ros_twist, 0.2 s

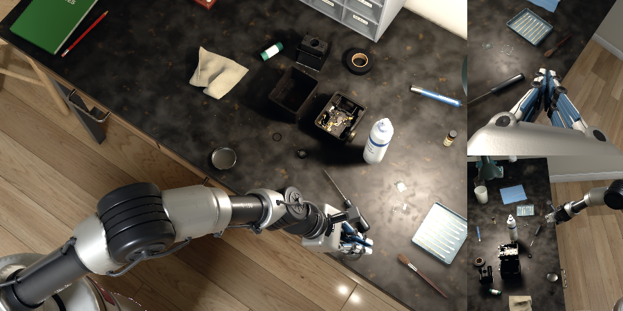R 555 -446 865, 28 -58 -77, -90 -44 0, 5. Camera 204 -479 2196, 26 26 -93, 58 -81 -6

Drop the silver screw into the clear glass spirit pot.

twist: {linear: {x: 0.000, y: 0.000, z: 0.000}, angular: {x: 0.00, y: 0.00, z: 0.00}}
gripper: {position: 0.004}
